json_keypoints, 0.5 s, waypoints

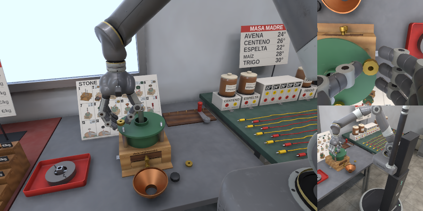R 470 381 221, 0 5 -100, -2 100 5, 25, tips 0 -24 175, 30 21 177, 0 24 178, -30 21 178. Base. Camera -80 323 533, 89 -13 -44, -16 -99 -3
{"arm": {"points": [470.2, 374.5, 341.0, 470.1, 358.0, 220.0, 469.1, 403.4, 222.4], "thumb": [0.0, -24.5, 175.1], "index": [30.3, 21.2, 177.4], "middle": [0.0, 24.2, 178.0], "ring": [-30.3, 20.7, 177.5]}, "base": [0.0, 0.0, 0.000]}

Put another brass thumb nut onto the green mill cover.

{"arm": {"points": [482.6, 369.2, 327.6, 482.7, 360.5, 207.0, 483.8, 390.7, 208.6], "thumb": [0.0, -21.8, 174.7], "index": [30.3, 21.6, 177.4], "middle": [0.0, 20.2, 177.0], "ring": [-30.3, 21.2, 177.6]}, "base": [0.1, 0.0, 0.000]}
